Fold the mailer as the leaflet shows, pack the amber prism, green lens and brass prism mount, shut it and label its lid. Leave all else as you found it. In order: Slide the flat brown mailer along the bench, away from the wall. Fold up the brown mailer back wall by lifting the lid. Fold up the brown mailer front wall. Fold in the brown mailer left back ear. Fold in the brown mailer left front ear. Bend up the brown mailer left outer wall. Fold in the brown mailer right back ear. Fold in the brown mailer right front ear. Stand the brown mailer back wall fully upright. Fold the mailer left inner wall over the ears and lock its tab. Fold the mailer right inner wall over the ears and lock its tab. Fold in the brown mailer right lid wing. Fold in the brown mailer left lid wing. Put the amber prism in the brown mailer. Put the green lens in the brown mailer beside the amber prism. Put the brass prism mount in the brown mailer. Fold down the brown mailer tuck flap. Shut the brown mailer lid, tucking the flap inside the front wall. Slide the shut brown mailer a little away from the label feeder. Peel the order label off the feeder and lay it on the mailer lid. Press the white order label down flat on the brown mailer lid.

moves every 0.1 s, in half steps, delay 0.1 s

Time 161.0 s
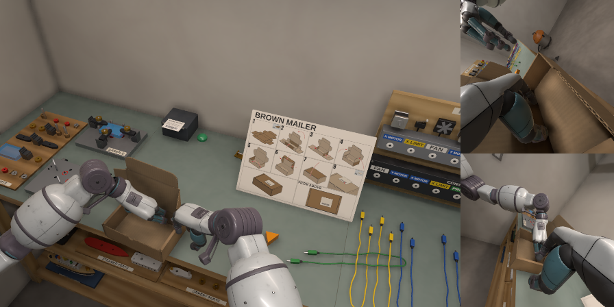C542 R475714399482597515429477566024t521527653i522589655m508554593e536694272 L444743440518590541409499542039t522483653i521401655m509446593e330729368

L518502552500494500500
L518502552502494499500
L518500552502494499500
L515500547498494501500
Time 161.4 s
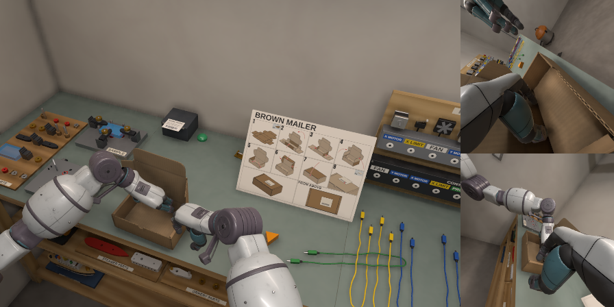C542 R475714399482597515429477566024t521527653i522589655m508554593e536694272 L448743452517589542408499538039t522483653i521401655m509446593e337724372

L506490519491494505500
L497476486483496507500
L487452461475498509500
L481434451472500511500
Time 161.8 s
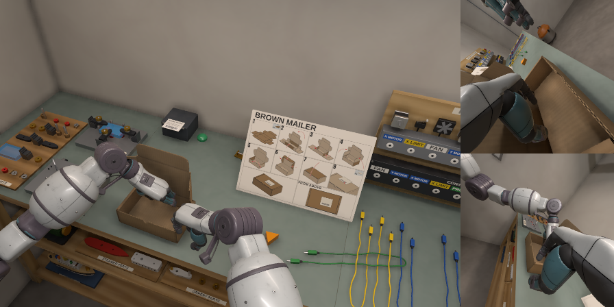C542 R475714399482597515429477566024t521527653i522589655m508554593e536694272 L447738450511594532407499536039t522483653i521401655m509446593e340720376

L480420449469500511500
L482422453469500511500e520470523
L490448471479500507500
L492480491t500497500i500502500
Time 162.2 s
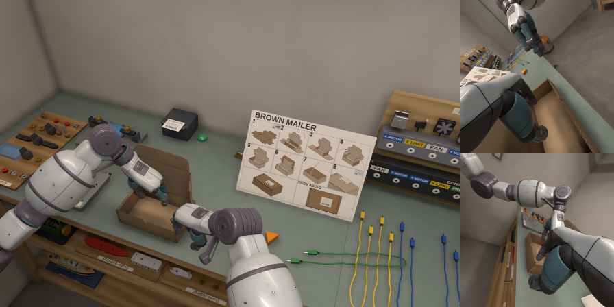C542 R475714399482597515429476566024t521527653i522589655m508554593e536694272 L443723441505599514407499536039t522483653i521401655m509446593e343714380

L469494511487490498500t500493500i500505500
R498500501 L441488527480480493500t500494500i501508500
R493502508499500498500 L426486536475476489500t500495500i500505500
R487506521499498494500 L426488536475476489500t500496500i500505500
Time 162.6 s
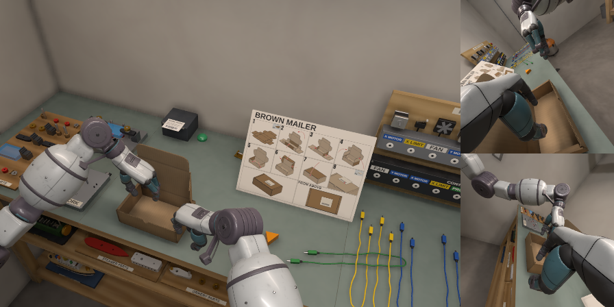C542 R474714400482597515429477566024t521527653i522589655m508554593e536694273 L434721444508600502403507525030t522477653i522408655m509446593e337715380

R473514545502496487500 L429488536475476489500i500504500
R459518569503492482500 L433488536476476491500t500499500i500502500
R450522582503490477500 L440494537478472494500t500491498i501510498m500500497
R449522584503492477500 L449496536482470497500t500498500i500501500m499500500
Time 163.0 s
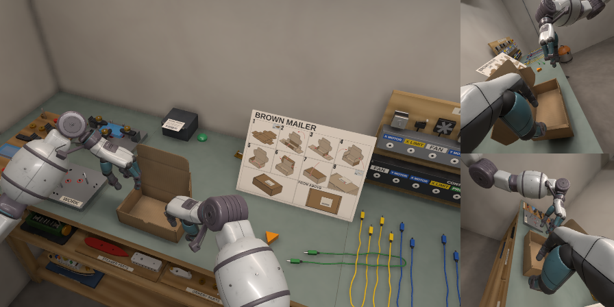C542 R467718412493598516423484562024t521527653i522589655m508554593e530695288 L420718451516598487401516504023t522473653i522412654m509446592e330716380

R447522581505492476500 L455498535485468497500t500495499i500505499m500500499
R449522580505492476500e452486590 L460496535486468496500t500503501i500496501m500500502
R451522579505490476500 L461498536486468496500i500497501m500500501
R454520577504492479500 L461498536486468496500
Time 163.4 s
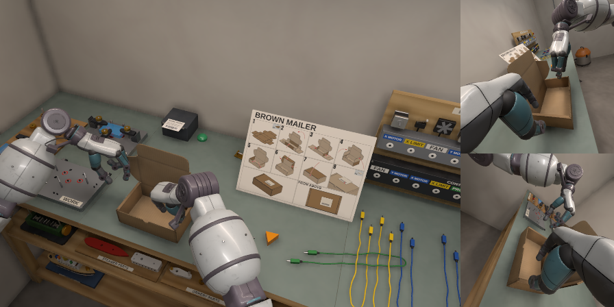C542 R457723430508598518418496557024t521527653i522589655m508554593e519693307 L411717459522596481404518479022t521471653i523413655m509446593e325716379

R471516549504494486500 L459502537486466496500
R489504518 L459500537487466498500
L461496536487468498500
L465494532487470498500
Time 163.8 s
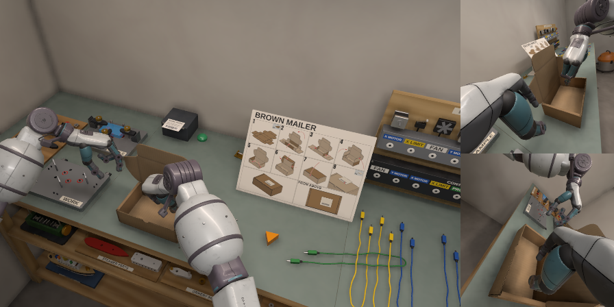C542 R454724436513597520416500554024t521527653i522589655m508554593e515692314 L403717467529593477412516455023t521472653i523411655m508446593e321717378

L477498520492480498500
hold
hold
hold
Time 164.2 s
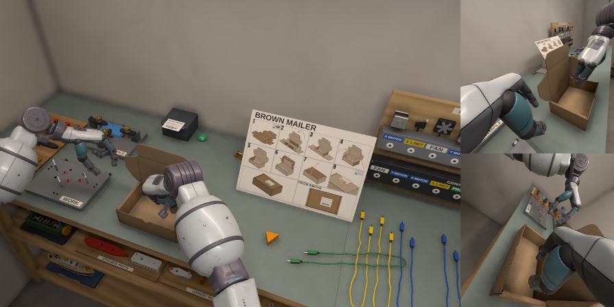C542 R454725436513597520416500554024t521527653i522589655m508554593e515693314 L400717469532592476417515447023t521472653i523411655m508446593e320717377

hold
R500500500
R500498500
R499496498
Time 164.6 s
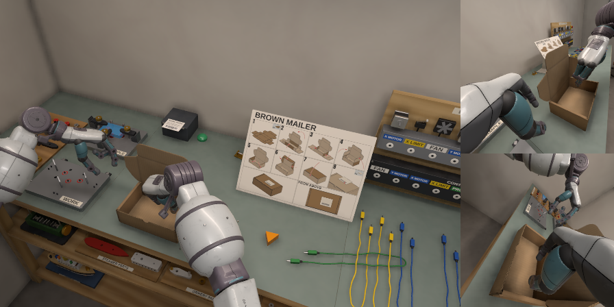C542 R454724436513597520416500554024t521527653i522589655m508554593e515693314 L400717469532592476417515447023t521472653i523411655m508446593e320717377

hold
R501500497
hold
hold
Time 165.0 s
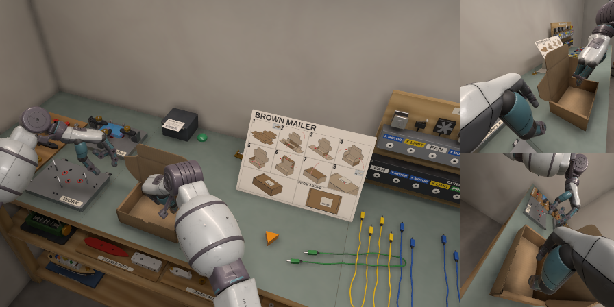C542 R454724435513597520416500554024t521527653i522589655m508554593e515692313 L400717469532592476417515447023t521472653i523411655m508446593e320717377

R497522486500502500500
R497546474
R499568478
R502572492
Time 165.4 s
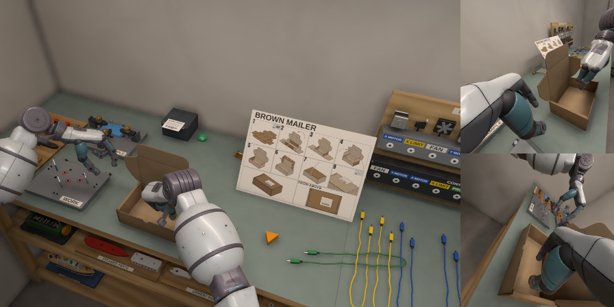C542 R453732432513597520417500555024t521527653i522589655m508554593e516697309 L400717469532592476417515447023t521472653i523411655m508446593e320717377

R500566500
R499550503
R501526502
hold
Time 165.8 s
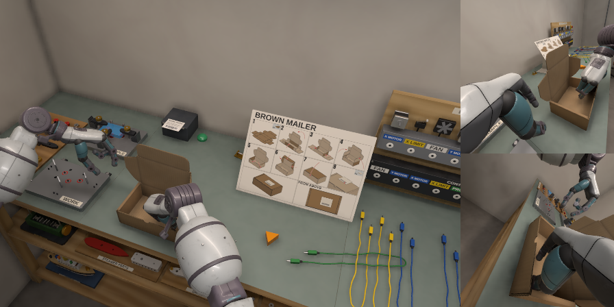C542 R453743432513597520417500555024t521527653i522589655m508554593e514701308 L400717469532592476417515447023t521472653i523411655m508446593e320717377

hold
hold
hold
R500506500
R500512500
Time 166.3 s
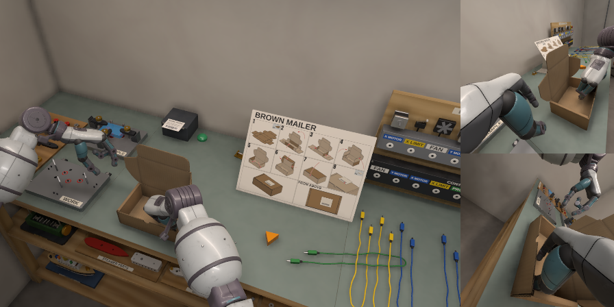C542 R454743432513597520417500555024t521527653i522589655m508554593e514702307 L400717469532592476417515447023t521472653i523411655m508446593e320717377

R499514498
R500514500
R500520500
R502524499t500502500i500498500
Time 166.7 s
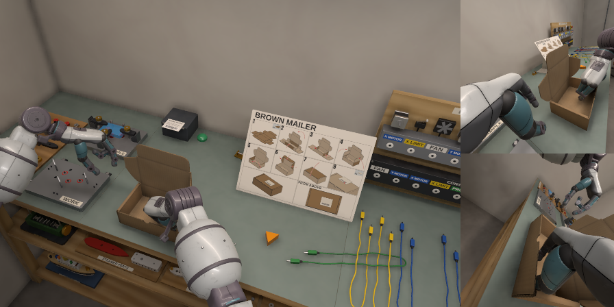C542 R453744432513597521417499555024t521527653i522588654m508554593e514702307 L400717469532592476417515447023t521472653i523411655m508446593e320717377

Rt501505500i501495500m500500497
Rt501509499i501492499m501499496
Ri501491499
Rt501507499i501493499m500500496
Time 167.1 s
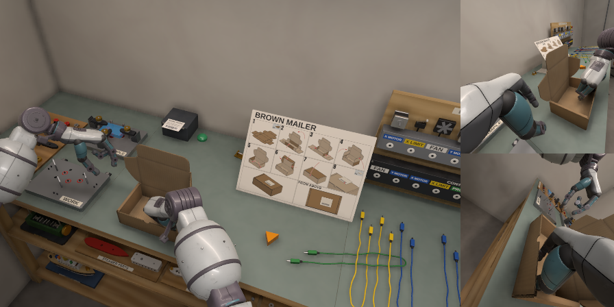C542 R453744432513597521417499556020t520530653i522587654m509554590e514703307 L400717469532592476417515447023t521472653i523411655m508446593e320717377

Rt501501500i500497499m500500496 L502500503
Rt501498501i500499500m500500496 L510500506495492499500
R503524498t501497501i500499500m500501497 L521502509492484498500
Rt501496501i500499500m500501500 L530502524489478497500
